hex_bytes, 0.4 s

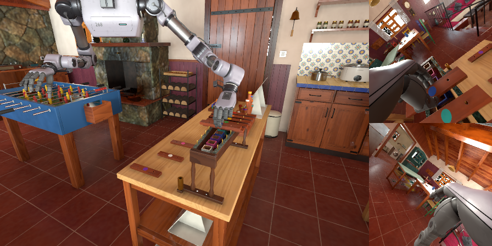R -644 205 871, -1 87 -50, 13 -49 -86, 96, tips 15 -12 123, 26 105 124, 5 106 125, -16 106 122, -40 102 103. L 153 325 791, 0 100 0, 48 0 88, 29, tips 15 -25 124, 22 -69 125, 5 -69 124, -12 -42 56, -28 -39 51. Base. Camera 574, 0 38 92, 100 1 0

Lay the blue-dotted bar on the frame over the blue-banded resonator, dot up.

8008008008008008000008008008008008008008008008008008008008008008007FF7FC8777FC81F81ED8E800800800800800800800800800800800800800800800800800800
